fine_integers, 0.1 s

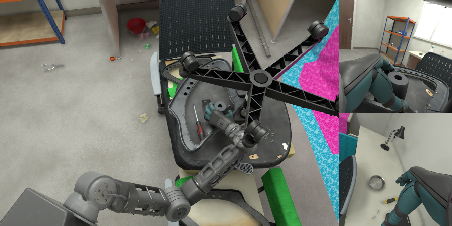R 549 19 1190, 0 0 -100, 100 0 0, 96, tips 15 -12 123, 21 106 124, 4 106 125, -13 107 122. L 252 798 910, -23 77 -59, 97 14 -19, 74, tips 16 -2 124, 22 -90 126, 4 -92 126, -13 -87 122. Base. Camera 340 200 1890, -25 43 -87, 89 46 -3
54857,1865,118980,-22210,-22205,13,9600,1495,-1202,12307,2111,10564,12424,395,10632,12533,-1254,10667,12163,25173,79763,91024,-15615,-16412,-5696,7376,1583,-221,12416,2152,-8982,12584,396,-9211,12578,-1273,-8733,12239,0,0,0

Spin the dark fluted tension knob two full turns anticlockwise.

54839,1842,118951,-22206,-22210,15,9600,1492,-1200,12307,2112,10562,12425,393,10631,12533,-1256,10666,12164,25112,79805,90804,-18900,-13460,-7679,7678,1458,-103,12429,2103,-9246,12576,401,-9171,12570,-1265,-9178,12171,-1,-2,2
